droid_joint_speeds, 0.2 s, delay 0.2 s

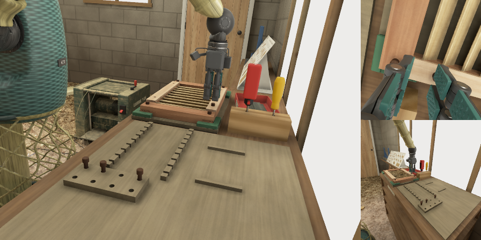R joints 142 -3 10 98 -6 -44 26, 770 -101 109, 0 0 -100, 21 98 0, 30. Torso joints 523. Base. Camera 693 -975 344, -3 93 -36, 100 6 7

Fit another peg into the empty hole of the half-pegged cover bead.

[0.17, 0.28, -0.25, 0.30, -0.14, 0.12, -0.23, 0.74, 0.000, 0.000, 0.000, 0.00]
